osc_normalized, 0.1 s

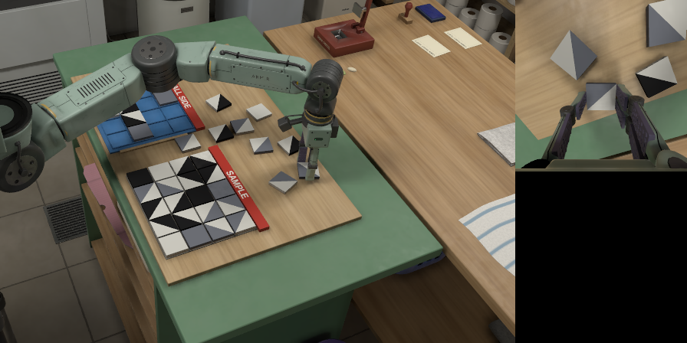R 856 -133 36, 0 0 -100, 39 92 0, 47. Base. Camera 192 -1008 1081, 37 61 -70, 89 -45 8

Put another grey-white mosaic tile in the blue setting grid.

[0.000, 0.000, 0.038, 0.000, 0.000, 0.000, 0.30, 0.000, 0.000, 0.000]
